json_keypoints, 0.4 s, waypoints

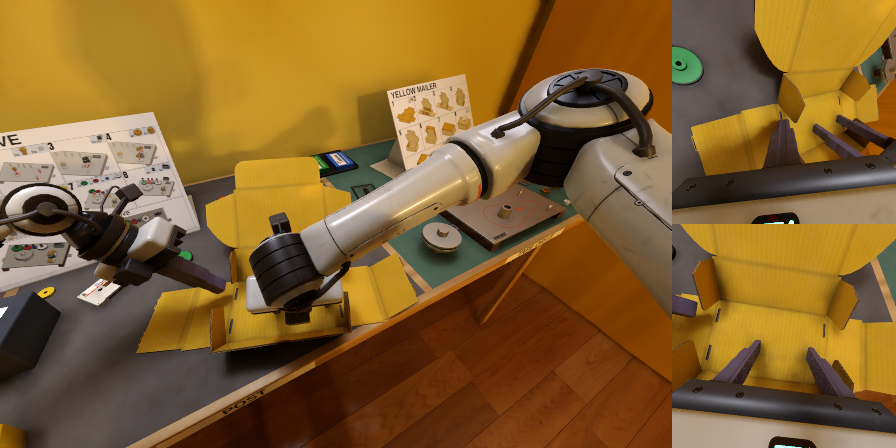R 433 3 18, 42 -1 -91, -2 -100 0, 85. L 481 159 50, 11 -52 -85, -7 -85 52, 0. Base. Camera 151 -15 456, 75 -13 -65, -17 -99 0
{"right": {"points": [382.3, 4.4, 127.2, 434.4, 56.0, 18.5, 431.8, -49.4, 18.4]}, "left": {"points": [468.1, 222.1, 151.6, 480.1, 150.7, 55.4, 481.4, 167.7, 45.0]}, "base": [0.0, 0.0, 0.000]}

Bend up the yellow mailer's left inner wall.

{"right": {"points": [384.2, 2.1, 112.3, 434.4, 54.1, 2.9, 431.7, -51.3, 2.5]}, "left": {"points": [456.2, 268.1, 155.3, 462.2, 238.0, 38.9, 463.2, 258.0, 35.5]}}
